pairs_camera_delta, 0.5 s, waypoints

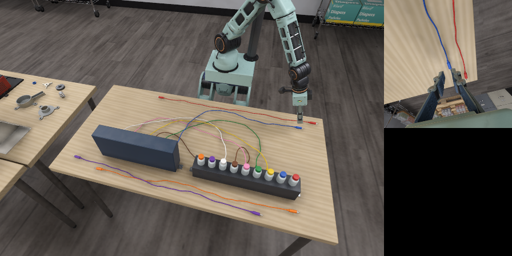R 551 -51 1152, 32 69 65, 30 -72 62, 22. Base. Camera 936, -3 -66 -75

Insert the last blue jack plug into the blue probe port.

position x=+12 y=-2 z=+2 rotation rx=-0.4 ry=-1.1 rz=-1.8 | base forward=+0 left=+0 turn_left=+0.0
